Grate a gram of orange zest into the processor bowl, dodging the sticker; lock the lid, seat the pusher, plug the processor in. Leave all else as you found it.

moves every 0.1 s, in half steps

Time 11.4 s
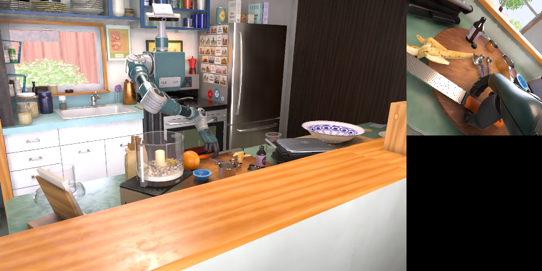C516 R510639657500600500557500418044t515517624i524576625m506576625r490540566l479539559e439561624

Rt500504500i500496500m500497500
Rt500500501i500499500m500499500r500500501l500500501
Rt500506500i500493500m500493500
Rt500511500i500489500m500489500
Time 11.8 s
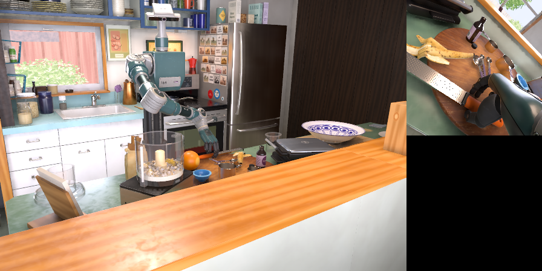C516 R510639657500600500557500418034t515522625i524570625m506571625r490540566l479539559e439561624

Rt500512500i500488500m500488500
Rt500502500i500489500m500489500
Rt500504498i499499499m500500499
Rt501512496i499499498m500499497r500500497l500500497
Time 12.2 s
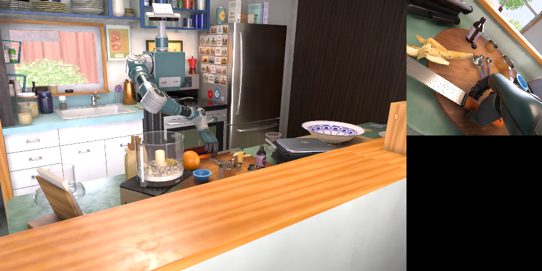C516 R510639657500600500557500418026t515524625i524564626m506565626r490540566l479539559e439561624

Rt502519495i499499498m500499497l501500497
Rt502515496i499495498m500496498r500500497
Rt501513497i499492498m500493498r500500497l501501498
Rt501512497i499491498m500492498l501500498
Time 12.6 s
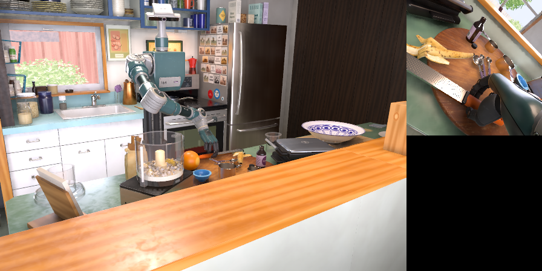C516 R510639657500600500557500418024t515528624i524566625m506567625r490540562l479540556e439561624

Rr500500497l500500498
Rr500500497l500500498
hold
R501494503i499493498r500501498l500501498
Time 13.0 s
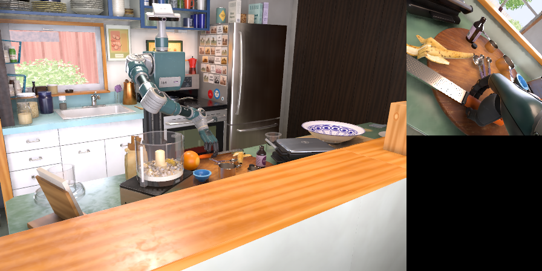C516 R510639657500600500557500418024t515527624i524565625m507566625r490540559l479540553e439561624

R501472503
R500448500
R498432499r500501498l500501498e498464482
R496426495e497456479
